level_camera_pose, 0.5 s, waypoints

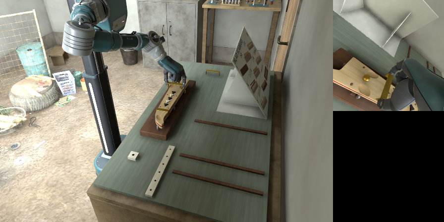R 13 591 1025, 0 100 0, 94 1 -33, 41, tips 15 9 125, 14 86 126, 6 45 62, -10 43 56, -22 42 51. Base. Camera 700, -3 59 81, 100 4 0
R503648506500600500594501467041t500500500i500500500m500500500r500500500l500500500 B500500500

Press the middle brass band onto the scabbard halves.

R503649506499600500594501467026t502534494i503466494r500499500
